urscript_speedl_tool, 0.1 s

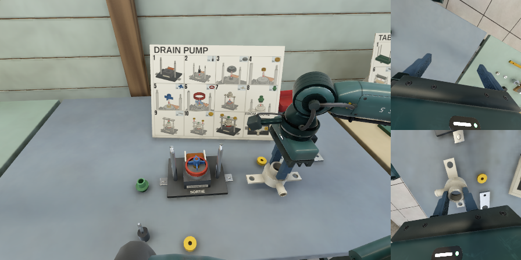R 204 383 289, 0 100 -1, -7 1 100, 33. L -436 250 180, 0 100 0, -96 0 -27, 110. Base. Head -16 42. Camera 1264, 0 67 75, 100 0 0

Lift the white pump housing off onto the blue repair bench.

speedl(in_tool([-0.010, -0.011, 0.080, -0.06, -0.01, 0.00]), a=5) # right
rq_move(254) # right
speedl(in_tool([0.000, 0.000, 0.000, 0.00, 0.00, 0.00]), a=5) # left
rq_move(0) # left
set_base([0.000, 0.000, 0.00])
set_head([0.00, 0.00])
